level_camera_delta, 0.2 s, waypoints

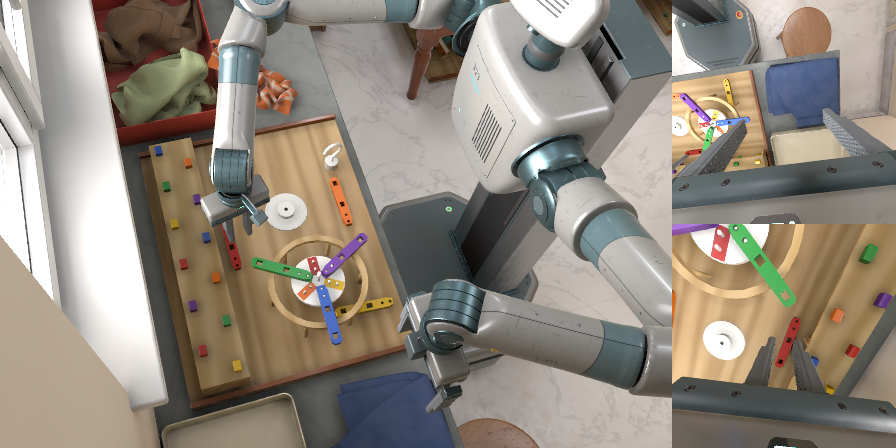R -111 1346 669, 0 100 0, -87 0 -49, 29. L 219 1098 312, 0 100 0, 29 0 -96, 128. Base. Camera 1465, 7 89 46, 100 -7 0

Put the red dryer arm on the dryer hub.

R477553518501522500500 L500500500500500500500 B500500500
